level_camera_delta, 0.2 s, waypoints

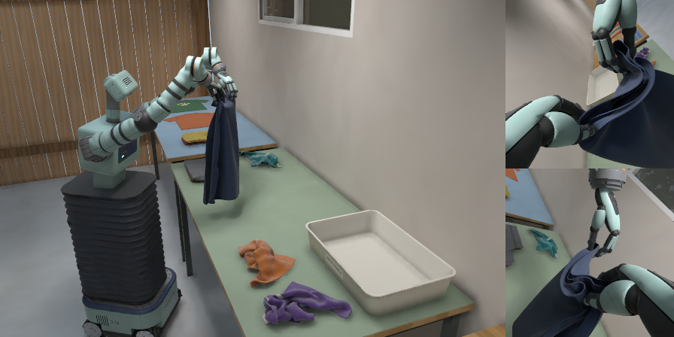R -165 423 1725, 4 100 5, 69 -7 72, 0, tips 15 52 100, 17 65 105, 3 63 106. L -122 425 1856, 5 100 -4, -75 6 66, 0, tips 14 -53 100, 18 -65 105, 4 -65 105. Base. Camera 939, -1 38 92, 100 3 0

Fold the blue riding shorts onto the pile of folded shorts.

R500498494500495500500t502517489i500481496m501490496 L494498498500495500500t503484489i499520495m500509497 B500501500
